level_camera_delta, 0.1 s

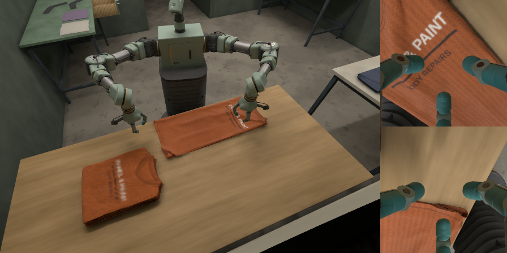R -302 772 602, -1 100 10, -11 -10 99, 48, tips 0 -32 146, 28 16 147, -28 16 146. L 274 771 665, -1 99 10, 11 10 -99, 48, tips 0 32 146, 28 -16 146, -28 -16 147. Base. Camera 893, -2 79 61, 100 2 0

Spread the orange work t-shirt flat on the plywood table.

R501501498500500500499t500500500i500500500m500500500 L501502498500500500499i500500500m500500500 B497499493
